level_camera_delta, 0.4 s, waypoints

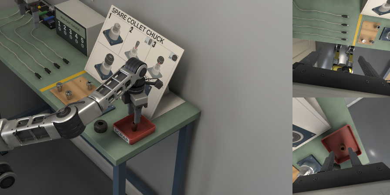R 9 1149 1318, 0 100 0, 44 0 -90, 42. L -405 955 1641, 0 100 0, 59 0 -81, 110. Base. Camera 1221, 3 63 78, 100 -5 0

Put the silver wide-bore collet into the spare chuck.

R452470560500500500500 L500500500 B500500500
